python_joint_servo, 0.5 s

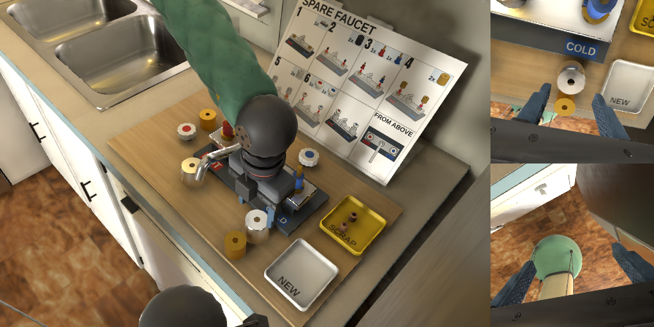R joints -7 27 -11 132 27 -115 29, 467 -276 981, 0 0 -100, 0 -100 0, 110. L joints 86 15 -114 98 -99 66 -82, 684 -101 1017, 1 0 -100, 22 -98 0, 60. Torso joints 944. Base. Camera 451 -398 1575, 37 54 -75, 85 -53 3
right.servo_j([-0.130, 0.476, -0.198, 2.304, 0.480, -2.010, 0.503])
right.gripper.move(0.110)
left.servo_j([1.499, 0.261, -1.990, 1.702, -1.722, 1.147, -1.432])
left.gripper.move(0.060)
torso.move(0.944)
base.move(0.000, 0.000, 0.000)

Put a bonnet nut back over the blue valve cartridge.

right.servo_j([-0.129, 0.476, -0.199, 2.303, 0.479, -2.011, 0.503])
left.servo_j([1.456, 0.243, -2.021, 1.767, -1.801, 1.130, -1.320])
